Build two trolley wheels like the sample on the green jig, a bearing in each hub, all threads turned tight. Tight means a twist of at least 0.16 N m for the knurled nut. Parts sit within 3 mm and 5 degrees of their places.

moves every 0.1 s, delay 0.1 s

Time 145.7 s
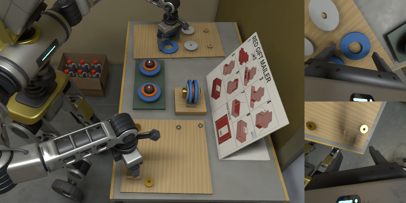C554 R484698329500600500549500413081e419636298 L523722500500600500423500437110e458652528

R500500500 L500506499
L499511500
L499513500
L500511500
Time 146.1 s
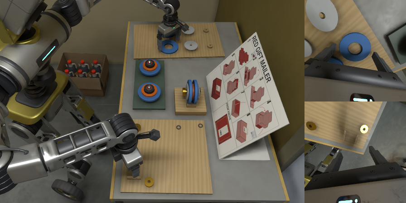C554 R484698329500600500549500413081e419636298 L523724499500600500423500437110e458652528

L500507500
L500504500
hold
hold
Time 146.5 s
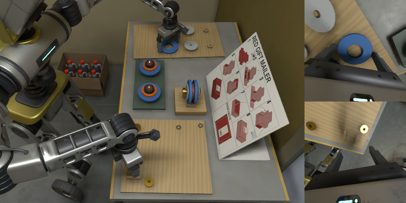C554 R484698329500600500549500413081e419636298 L523728499500600500423500437110e459653528

L500500500500500500482
hold
hold
hold
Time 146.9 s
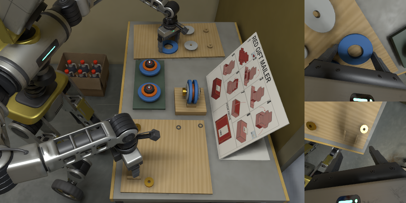C554 R484698329500600500549500413081e419636298 L523728499500600500423500437098e459653528

hold
L500500500500500500490
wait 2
L500494500
L499487499
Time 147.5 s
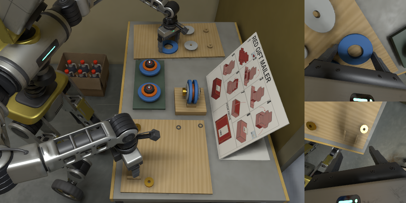C554 R484698329500600500549500413081e419636298 L523728499500600500423500437098e459653528

L496478493
L491471484
L485471472
L479475463
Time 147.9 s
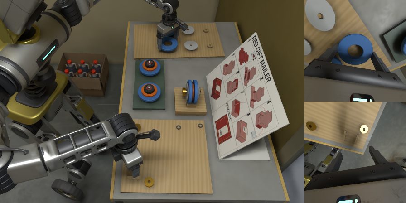C554 R484698329500600500549500413081e419636298 L521719496501600500423500437098e457652529

L476479459
L476482458
Re500500501 L477483458e511492493
L477484459
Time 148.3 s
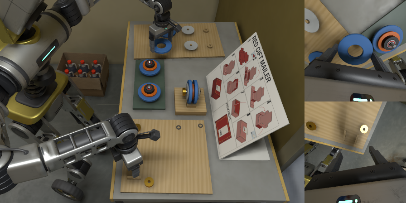C554 R484698329500600500549500413081e419636298 L511710479501600500423501437098e458651528

L480487465
L483492470
L487496476
L489499481
